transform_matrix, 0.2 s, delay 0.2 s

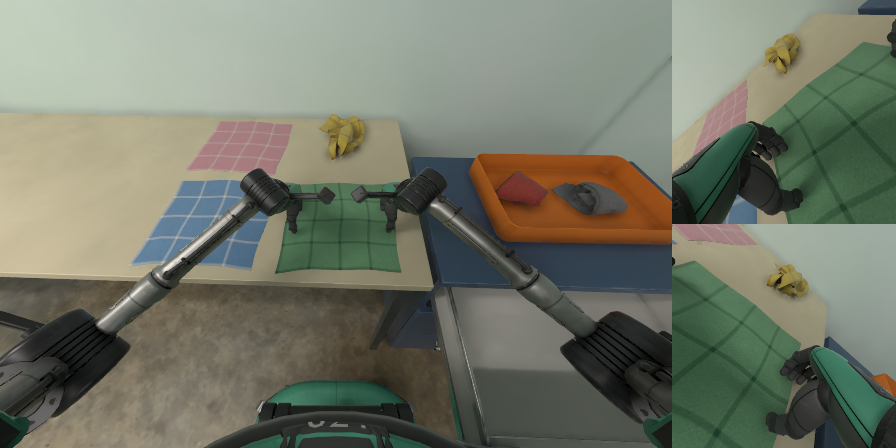R 534 -129 795, 0 -1 -100, 100 -1 0, 55, tips 15 12 124, 21 82 125, 4 82 125, -13 83 122, -27 85 109. L 532 103 795, 0 0 -100, -100 1 0, 56, tips 15 -11 124, 21 -82 125, 4 -82 125, -12 -83 121, -28 -85 109. Base. Head 0 45. Camera 135 0 1284, 61 0 -79, 0 -100 0
right matrix: 0.007 1.000 0.001 0.534 1.000 -0.007 -0.005 -0.129 -0.005 0.001 -1.000 0.795; gripper: 0.055; thumb: 0.015 0.012 0.124; index: 0.021 0.082 0.125; middle: 0.004 0.082 0.125; ring: -0.013 0.083 0.122; little: -0.027 0.085 0.109
left matrix: -0.006 -1.000 0.001 0.532 -1.000 0.006 0.002 0.103 -0.002 -0.001 -1.000 0.795; gripper: 0.056; thumb: 0.015 -0.011 0.124; index: 0.021 -0.082 0.125; middle: 0.004 -0.082 0.125; ring: -0.012 -0.083 0.121; little: -0.028 -0.085 0.109
base: 0.000 0.000 0.000
head: 0.001 0.786

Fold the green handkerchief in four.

right matrix: 0.007 1.000 -0.007 0.533 1.000 -0.007 -0.005 -0.130 -0.005 -0.007 -1.000 0.791; gripper: 0.048; thumb: 0.016 0.019 0.124; index: 0.021 0.078 0.125; middle: 0.004 0.081 0.125; ring: -0.013 0.077 0.122; little: -0.027 0.079 0.109
left matrix: -0.007 -1.000 -0.005 0.531 -1.000 0.007 0.002 0.103 -0.002 0.005 -1.000 0.791; gripper: 0.049; thumb: 0.015 -0.017 0.124; index: 0.021 -0.079 0.125; middle: 0.004 -0.081 0.125; ring: -0.012 -0.077 0.121; little: -0.028 -0.079 0.109
